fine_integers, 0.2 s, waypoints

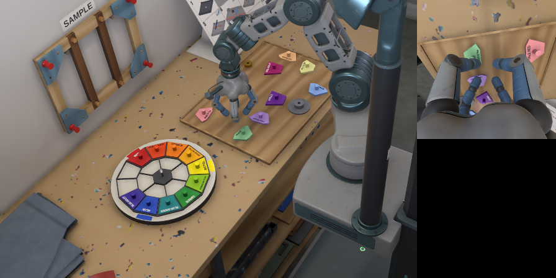R 492 -42 85, 0 0 -100, 57 -82 0, 41, tips 0 -30 157, 30 0 157, 0 30 157, -30 0 157. Base. Camera -376 1017 1388, 48 -50 -72, -80 -58 -13
49214,-4244,8486,-29983,-9285,-26,4138,0,-3011,15717,3044,0,15737,0,3027,15728,-3047,0,15728,0,0,0

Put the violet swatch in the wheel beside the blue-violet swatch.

47560,-11144,8469,-30479,-7716,67,4120,0,-3018,15714,3109,0,15731,0,3055,15724,-3123,0,15724,6,0,-1
